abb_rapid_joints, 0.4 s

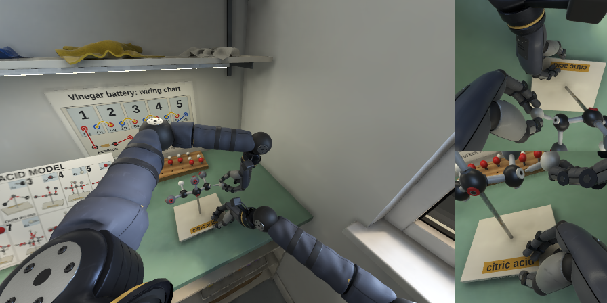R joints 57 -3 -86 81 65 -39 57, 368 287 36, -55 50 -67, 75 64 -14, 22, tips 15 29 125, 23 65 126, 6 65 125, -10 40 66, -22 39 59. L joints 98 44 -104 97 92 -104 -25, 456 309 157, -27 81 -52, -2 53 85, 13, tips 16 -31 124, 23 -60 125, 6 -58 125, -10 -43 56, -22 -42 51. Torso joints 710. Base. Head 36 34. Camera 119 50 591, 68 49 -55, 58 -81 0
T_ROB_R: MoveAbsJ [56.6,-2.9,-85.6,80.6,65.1,-39.0,57.2], vmax, fine, tool0;
T_ROB_R: g_MoveTo 21.5;
T_ROB_R: Set_thumb [14.6,28.6,124.5];
T_ROB_R: Set_index [23.3,64.8,125.6];
T_ROB_R: Set_middle [6.4,65.4,125.2];
T_ROB_R: Set_ring [-9.8,40.2,66.4];
T_ROB_R: Set_little [-21.7,38.8,59.3];
T_ROB_L: MoveAbsJ [97.6,44.2,-103.5,97.4,91.9,-103.7,-25.4], vmax, fine, tool0;
T_ROB_L: g_MoveTo 12.8;
T_ROB_L: Set_thumb [15.5,-31.0,124.1];
T_ROB_L: Set_index [23.5,-59.6,125.2];
T_ROB_L: Set_middle [6.4,-57.9,125.5];
T_ROB_L: Set_ring [-9.8,-42.6,56.2];
T_ROB_L: Set_little [-21.9,-41.7,51.1];
Set_torso [709.5];
Set_base [0.0,0.0,0.0];
Set_head [35.8,33.8];

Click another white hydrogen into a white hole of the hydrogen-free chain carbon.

T_ROB_R: MoveAbsJ [56.0,-3.5,-86.7,78.3,65.9,-39.8,56.1], vmax, fine, tool0;
T_ROB_R: g_MoveTo 30.2;
T_ROB_R: Set_thumb [14.6,28.4,124.5];
T_ROB_R: Set_index [23.3,65.0,125.7];
T_ROB_R: Set_middle [2.2,82.3,131.0];
T_ROB_R: Set_ring [-9.8,40.2,66.5];
T_ROB_R: Set_little [-21.5,38.8,59.1];
T_ROB_L: MoveAbsJ [97.4,45.3,-103.4,97.2,91.8,-103.2,-26.6], vmax, fine, tool0;
T_ROB_L: g_MoveTo 0.4;
T_ROB_L: Set_thumb [15.4,-40.0,121.5];
T_ROB_L: Set_index [22.8,-56.9,124.5];
T_ROB_L: Set_middle [6.2,-53.5,123.6];
T_ROB_L: Set_ring [-9.9,-42.1,56.8];
T_ROB_L: Set_little [-21.6,-41.7,51.1];
Set_torso [708.4];
Set_head [35.7,33.8];
